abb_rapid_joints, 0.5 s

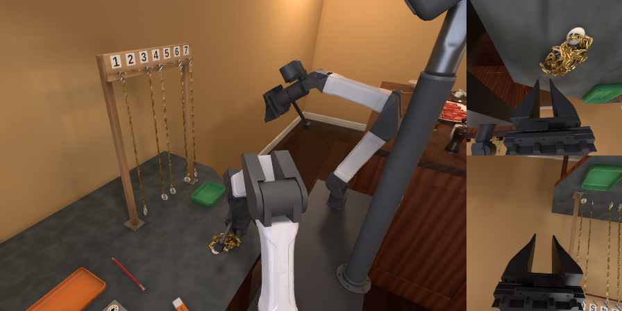R joints -5 -21 103 46 94 -4, 382 -343 1116, 77 -14 -62, 10 99 -10, 32. L joints 47 21 115 22 76 -34, 311 6 833, 7 -44 -90, 99 12 2, 20. Camera 30 572 1497, 42 -76 -50, -86 -50 4
T_ROB_R: MoveAbsJ [-4.8,-20.9,102.7,46.4,94.4,-3.9], vmax, fine, tool0;
T_ROB_R: g_MoveTo 31.8;
T_ROB_L: MoveAbsJ [46.7,20.6,115.3,21.7,75.7,-33.6], vmax, fine, tool0;
T_ROB_L: g_MoveTo 19.9;

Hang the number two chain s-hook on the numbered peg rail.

T_ROB_R: MoveAbsJ [-8.7,-20.1,102.3,49.1,93.3,-2.1], vmax, fine, tool0;
T_ROB_L: MoveAbsJ [46.8,20.8,115.5,21.3,75.7,-33.6], vmax, fine, tool0;
